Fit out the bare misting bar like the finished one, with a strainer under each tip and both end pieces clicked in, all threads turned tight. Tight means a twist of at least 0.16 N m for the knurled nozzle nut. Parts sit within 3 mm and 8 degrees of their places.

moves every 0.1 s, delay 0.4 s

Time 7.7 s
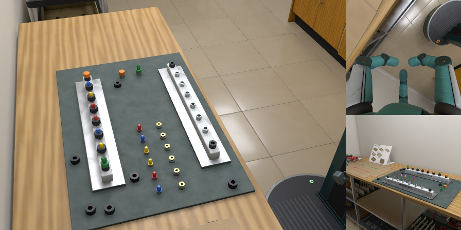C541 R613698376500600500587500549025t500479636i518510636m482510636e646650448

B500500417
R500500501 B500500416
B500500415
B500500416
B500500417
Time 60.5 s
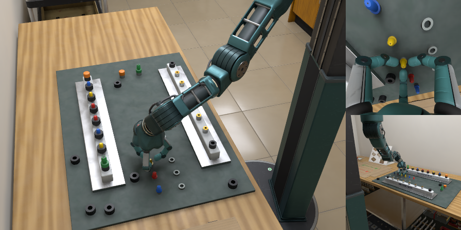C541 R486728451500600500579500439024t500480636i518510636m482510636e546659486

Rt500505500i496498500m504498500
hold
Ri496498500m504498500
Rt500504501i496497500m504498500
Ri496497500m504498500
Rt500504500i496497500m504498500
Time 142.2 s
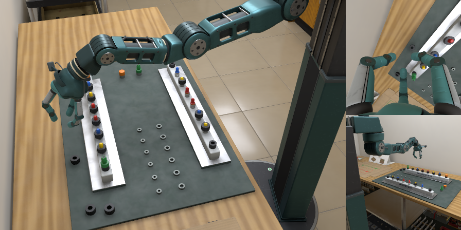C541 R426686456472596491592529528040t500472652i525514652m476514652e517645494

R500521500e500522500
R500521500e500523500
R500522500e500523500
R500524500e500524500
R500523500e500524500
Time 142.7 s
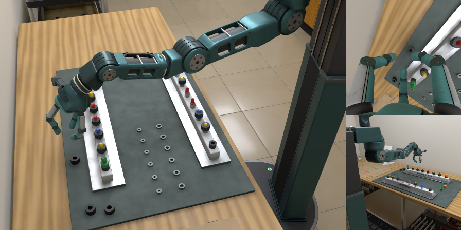C541 R426699456472596492592529528040t500472652i525514652m476514652e517657494

R500523500e500524500
R500522500e500523500
R500519500e500521500
R500514500e500517500
R500508500
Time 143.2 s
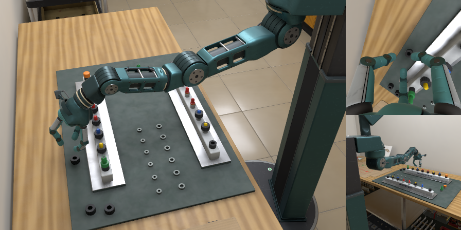C541 R426711455472596491592529528040t500472652i525514652m476514652e517669494

R500504500
hold
hold
hold
hold
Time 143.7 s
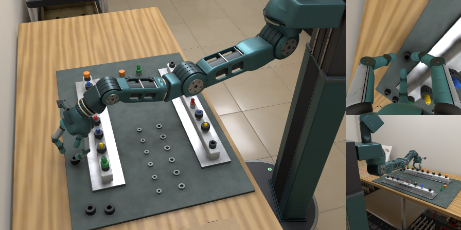C541 R426719455472596492592529528040t500472652i525514652m476514652e517679494

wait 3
R501506501
R501513501
R501518500
R501518500
R501515500
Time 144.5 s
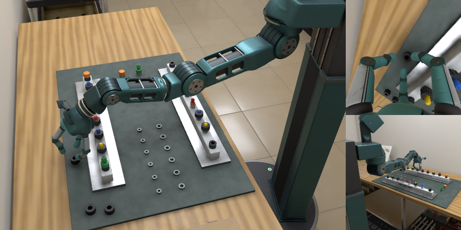C541 R426719455472596491592529528040t500472652i525514652m476514652e517679494

R500509500
R500505500
hold
hold
Rt500504500i496498500m504498500
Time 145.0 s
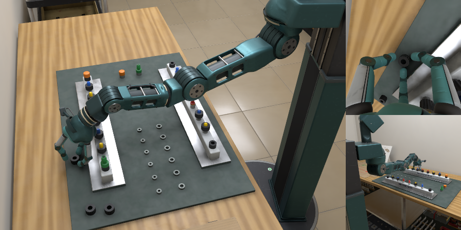C541 R426727456472596491592529528040t500472652i525514652m476514652e518684495

hold
Rt500504500
Rt500504500i496498500m504498500
Rt500504500i496498500
Rt500504500i496498500m504498500
Rt500505500i496498500m504498500
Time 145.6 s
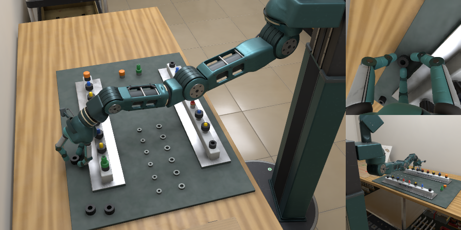C541 R426728456472596492592529528035t500475652i523513652m478513652e518684495

Rt500499500i499499500m499500500
Rt500504498i494497497m506497497
Rt500510496i488493494m512493494
Rt500514493i484491491m517490491
Rt500513494i485491492m516491492
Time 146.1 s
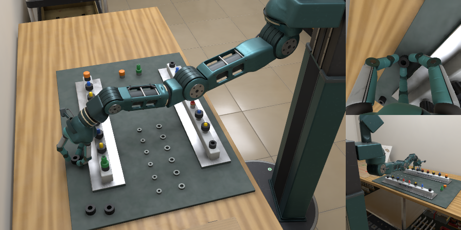C541 R426728456472596492592529528026t500480653i519511653m481511653e518684495

Rm515491492
hold
hold
R500499500
R500496500e500497500
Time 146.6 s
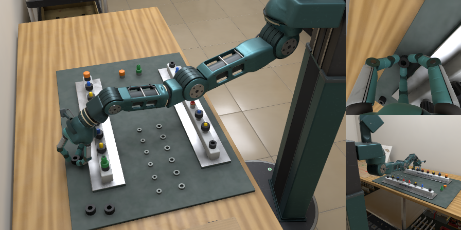C541 R426728456472596491592529528023t500481652i518510652m483510652e518684495

R500490500e500491500
R500484500e500485500
R500480500e500480500
R500477500e500478500
R500473500e500477500
R500474500e500477500
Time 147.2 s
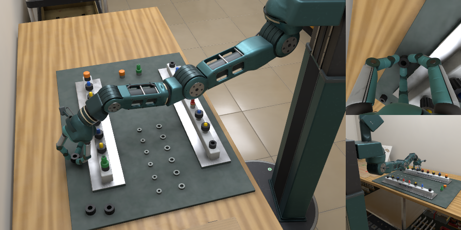C541 R426726456472596492592529528023t500481652i518510652m483510652e518682495

R500477500e500478500
R500481500e500480500
R500482500e500482500
R500484500e500483500
R500483500e500483500
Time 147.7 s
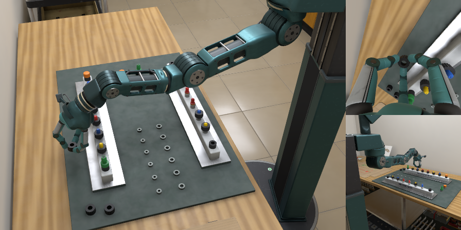C541 R426712456472596491592529528023t500481652i518510652m483510652e517671495

R500482501e500483500
R500483501e500483500
R500483500e500482500
R501482500e500482500
R500479500e500480500
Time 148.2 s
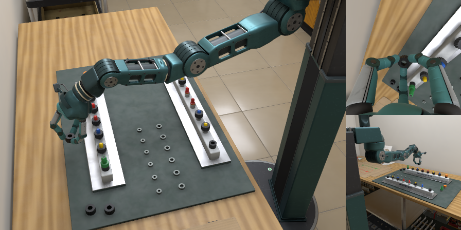C541 R426703455472596492592529528023t500481652i518510652m483510652e517661494

R500480500e500480500
R500482500e500481500
R500482500e500482500
R500483500e500483500
R500482500e500483500
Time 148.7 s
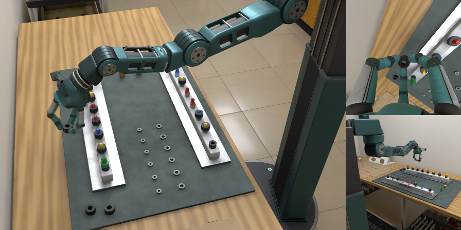C541 R426693456472596491592529528023t500481652i518510652m483510652e517651495

R500483500e500483500
R500483500e500483500
R501484500e501484500
R500481500e501481500
R500481500e500480500
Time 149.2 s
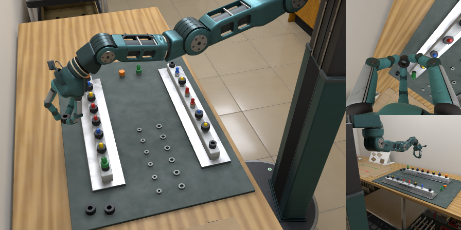C541 R426684456472596492592529528023t500481652i518510652m483510652e517641495

R500483500e500482500
R500488500e501485500
R500493500e501490500
Re501495501
hold
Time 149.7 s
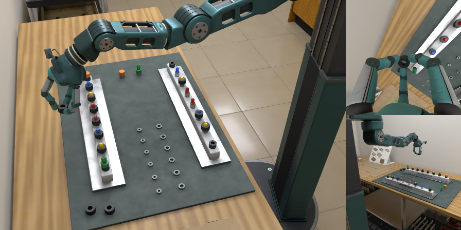C541 R426674455472596491592529528023t500481652i518510652m483510652e517631495

hold
hold
hold
R506499509
R514500518500501500500
R522503527500503500500
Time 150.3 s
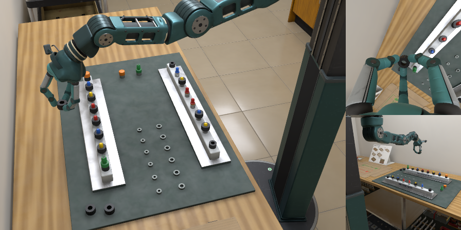C541 R426671455472596491592529528023t500481652i518510652m483510652e518627495

R527502534500504500500
R531503539500506499500
R534504541500508499500
R534506542500510499500
R534508542501512499500
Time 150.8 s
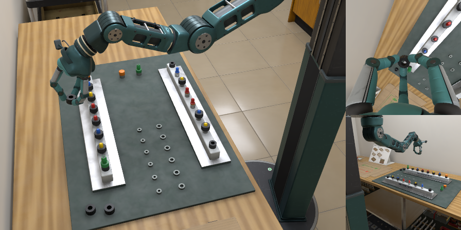C541 R433671464471595492592530525023t500481652i518510652m483510652e521642498

R534509542501513499500
R534509542501515499500
R534510542500516499500
R534510542500516499500
R534511542501517499500
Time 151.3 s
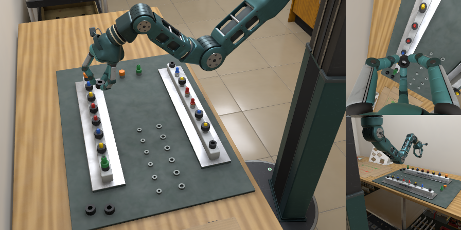C541 R449674483470595496595530512023t500481652i518510652m483510652e532664507

R533512542501517499500
R533513541501517499500
R533514541500517499500
R533515541500517499500
R532515541501516500500
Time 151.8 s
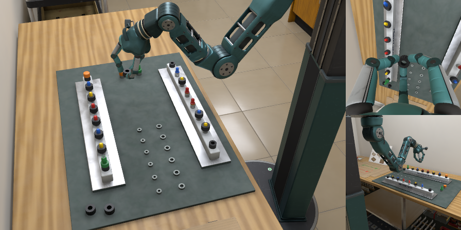C541 R469680508471596505594530482023t500481652i518510652m483510652e544677515

R532516541501514500500
R532517540500513499500
R532518539500511499500
R531519539501509500500
R530521537501507500500
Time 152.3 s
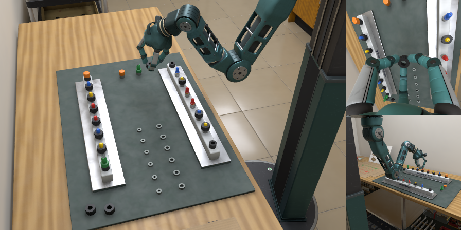C541 R486687530473596513585530455023t500481652i518510652m483510652e557686523

R528521534501505499500
R522518526500503499500
R514513518
R507507509
R502503503501500500500
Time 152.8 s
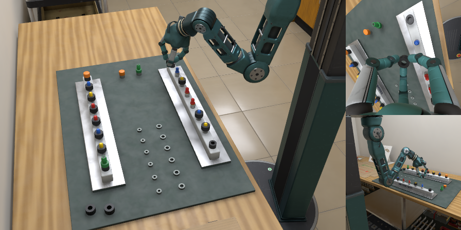C541 R503698550477596517576529442023t500481652i518510652m483510652e576693531

hold
hold
R500502500499500499500
R499504500498501497500
hold
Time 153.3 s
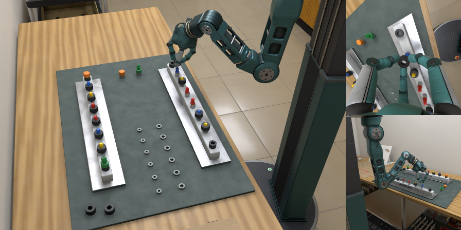C541 R508702557477596518575529440023t500481652i518510652m483510652e586694532

hold
hold
hold
R501507501
R500513501
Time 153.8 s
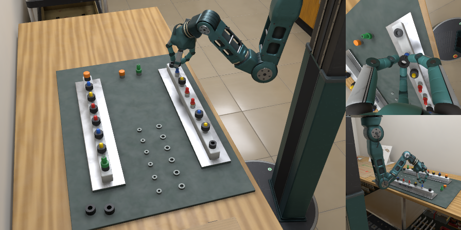C541 R508704557480597517575526439023t500481652i518510652m483510652e584694533

R500514500499499500500
R500511500
R500510500
R500509500
R500509500
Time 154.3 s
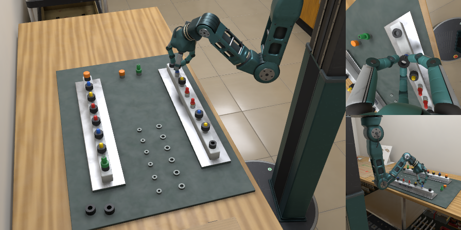C541 R508707557480597517575526439023t500481652i518510652m483510652e586694533

R500508500
R500505500
hold
hold
R500501500500516500500i486492493
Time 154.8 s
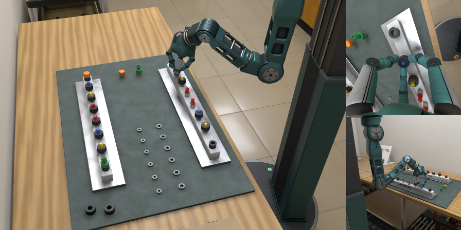C541 R508712557480597516576526440023t500481652i518510652m483510652e590694532

R499501499500532500500
R499500499501539500500
R499500499501539500500
R499500499500535500500
R499500500500529500500
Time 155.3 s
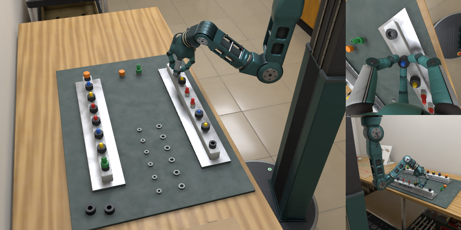C541 R508713557482597518565526429023t500481652i518510651m483510652e589694532

R499500500500517500500
hold
hold
R500500500500501499500t500509496i489494495m511493494
R500500500500502499500t500503499i496498499m504498499
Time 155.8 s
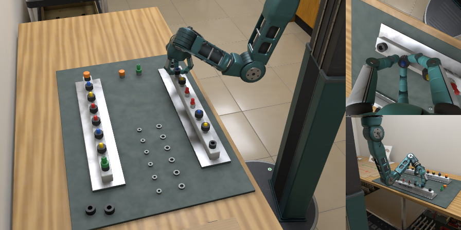C541 R508713557496597526512526404023t500481652i518510651m483510652e572692530

Rt500499500i501500500m499500500
R500499500t500499500i501501500
R500493500500499500500t500498500i501501500m499501500
R499485500500498500500t500498500i502501500m498501500
R495475498500497500500t500494500i504503500m496503500
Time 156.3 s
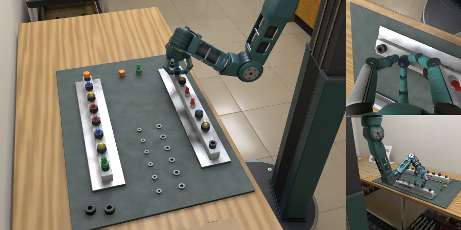C541 R508713557498597526509526404025t500480652i518511652m482510652e570691530

R489468494499496500500
R483463488499493500500t500496500m496502500
R478461482498489500500
R475462476497483499500t500499500
R473466470497479499500
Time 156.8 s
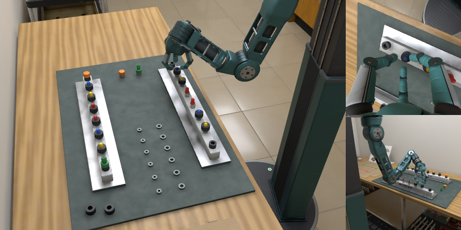C541 R507705557497597526512526404034t500475652i522513652m478512652e567690530

R471469467496476499500
R470473465496473498500i501500500
R471477464496471497500
R472480463496471497500
R472482463496471497500
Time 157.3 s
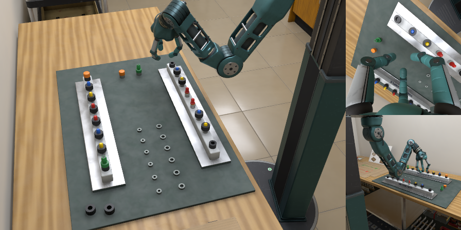C541 R494686544492598520539521410039t500472652i524514652m476514652e551683525

R472483462496471497500
R472485461496471496500
R472486459497471496500
R472488457498471496500
R471489455498473496500
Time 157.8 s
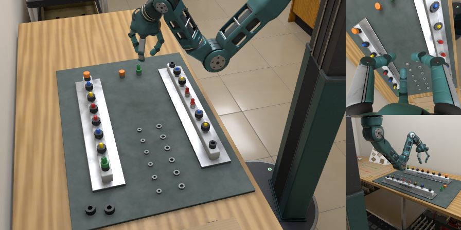C541 R480675526490599509577513438040t500472652i524514652m476514652e537673519

R471490453498476497500
R473491453499480498500
R476493454499485498500
R480495456499490499500
R486497466499494500500
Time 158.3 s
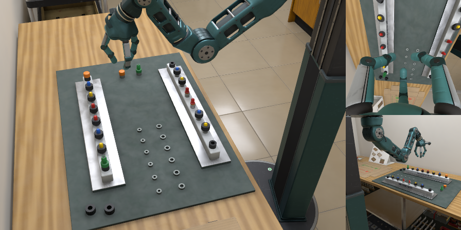C541 R465668504496600502599504485040t500472652i524514652m476514652e527660512

R493499477
R497500489
hold
R500500501500500500500
hold
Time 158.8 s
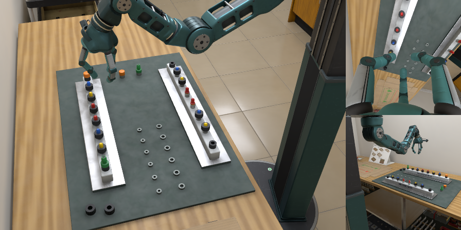C541 R453664479500600500599500511040t500472652i524514652m476514652e521645503

hold
B500500496
B499500489
R500500500 B499500480
R500500501 B498500471
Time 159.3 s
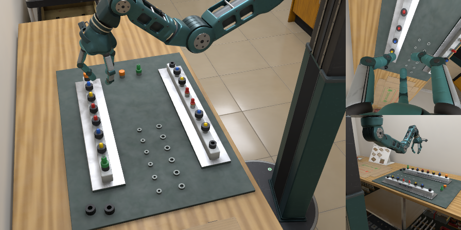C541 R453664478500600500599500511040t500472652i524514652m476514652e520643501

B498500464
R500500502 B497500457
B497500450
R500500501 B496500443
B496500437
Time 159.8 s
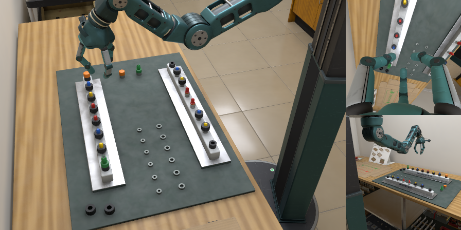C541 R450664488500600500600500505040t500472652i524514652m476514652e519643506

R500499501 B495500432
B495500428
B495500424
R501500500500501500500 B495500420
R500500501 B495500418
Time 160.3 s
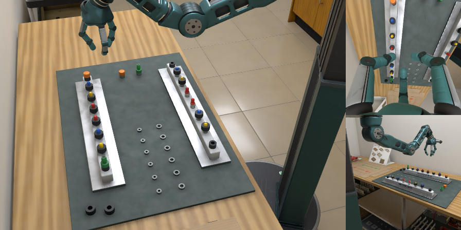C541 R446664523500600500599500484040t500472652i524514652m476514652e518643524

B494500416
B494500414
B494500415
B495500416
B495500417
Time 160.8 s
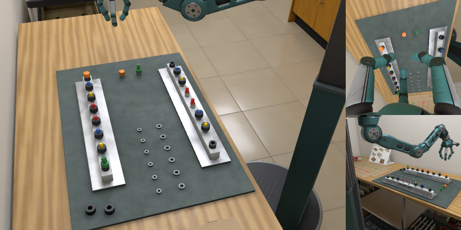C541 R452664566500600500591500458040t500472652i524514652m476514652e522643551

B495500419
B494500422
B495500426
B495500431
R500500499 B496500437
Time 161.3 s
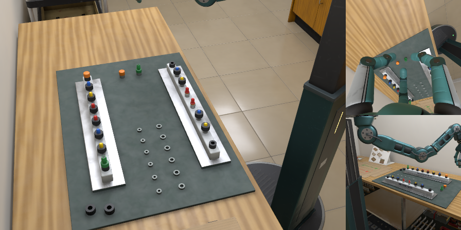C541 R476664618500600500572500430040t500472652i524514652m476514652e535643578

R499500499 B496500443
B496500449
B497500456
B498500464
R499500499 B498500472
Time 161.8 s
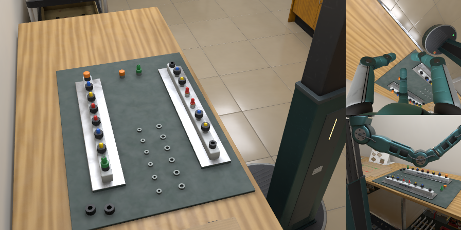C541 R502664647500600500553500415040t500472652i524514652m476514652e552643596

B498500480
R499500499500499500500 B499500487
R499500499 B498500495
B491500500
B477500501
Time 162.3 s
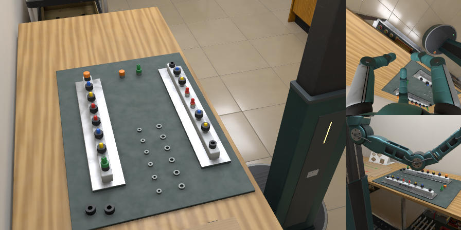C541 R523664663500600500539500408040t500472652i524514652m476514652e564643605

B462500500
B450500498
B443500498
B440500498
B443500498
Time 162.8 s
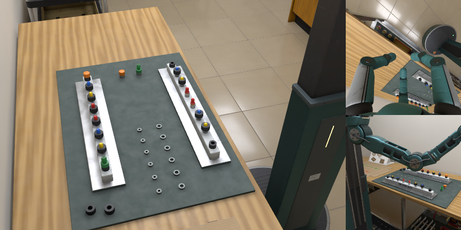C541 R525665662500600499539499408040t500472652i524514652m476514652e567643602

B451500498
B463500499
B477500500
hold
B500500505
